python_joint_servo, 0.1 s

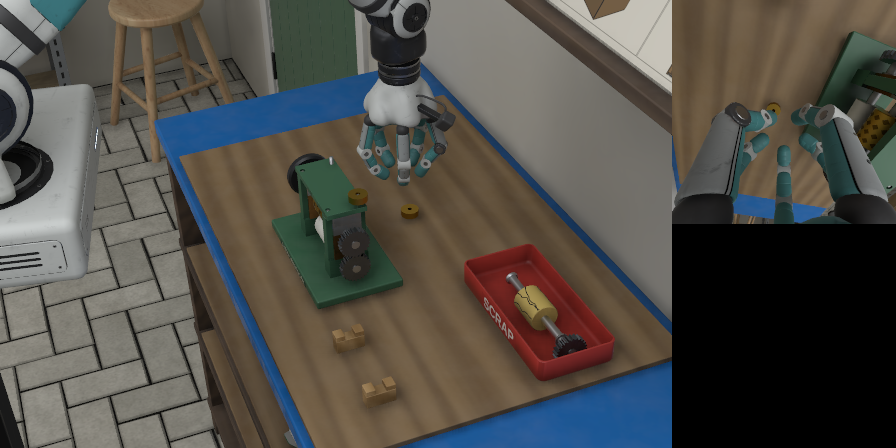R joints -28 49 90 0 41 -128, 577 278 114, 0 -1 -100, -91 40 0, 39, tips 0 -27 146, 26 -9 147, 16 22 146, -17 23 147, -26 -8 147. Torso joints 780. Base. Camera 362 -1067 986, 7 81 -58, 99 -12 -6
arm.servo_j([-0.493, 0.857, 1.576, -0.005, 0.710, -2.228])
arm.gripper.move(0.039)
arm.move_thumb(0.000, -0.027, 0.146)
arm.move_index(0.026, -0.009, 0.147)
arm.move_middle(0.016, 0.022, 0.146)
arm.move_ring(-0.017, 0.023, 0.147)
arm.move_little(-0.026, -0.008, 0.147)
torso.move(0.780)
base.move(0.000, 0.000, 0.000)

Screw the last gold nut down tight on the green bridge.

arm.servo_j([-0.501, 0.922, 1.515, 0.002, 0.698, -2.628])
arm.gripper.move(0.040)
arm.move_index(0.027, -0.009, 0.147)
arm.move_middle(0.016, 0.023, 0.146)
